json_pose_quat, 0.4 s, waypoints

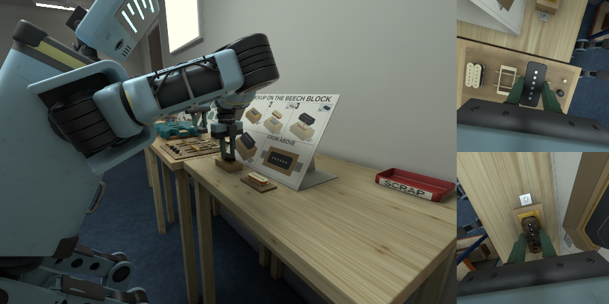R 498 -148 54, 1 0 -100, 99 -16 1, 27. L 539 98 119, -4 -24 -97, -99 16 0, 35. Base. Camera 17 -741 285, 61 74 -28, 77 -64 -3
{"right": {"position": [0.498, -0.148, 0.054], "rotation": [0.006, 0.761, 0.648, 0.004], "gripper": 0.027}, "left": {"position": [0.539, 0.098, 0.119], "rotation": [0.096, 0.643, -0.755, 0.080], "gripper": 0.035}, "base": [0.000, 0.000, 0.000]}

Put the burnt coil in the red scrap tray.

{"right": {"position": [0.497, -0.163, 0.096], "rotation": [0.006, 0.764, 0.645, 0.004], "gripper": 0.000}, "left": {"position": [0.538, 0.098, 0.119], "rotation": [0.096, 0.642, -0.756, 0.081], "gripper": 0.000}}
